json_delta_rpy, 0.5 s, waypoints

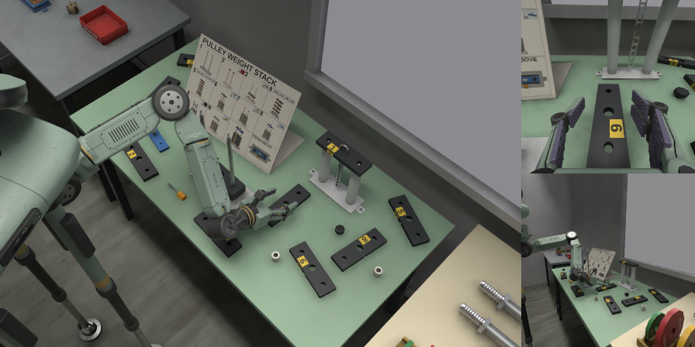R 530 -518 56, 81 -41 -42, -44 -90 1, 75. Base. Camera -277 -781 1418, 53 22 -82, 36 -93 -1

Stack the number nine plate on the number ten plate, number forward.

{"arm": {"position": {"x": 6.6, "y": -4.0, "z": -28.3}, "rotation": {"roll": 0.3, "pitch": 0.2, "yaw": -0.1}}, "base": {"forward": 0.0, "left": -0.1, "turn_left": 0.0}}
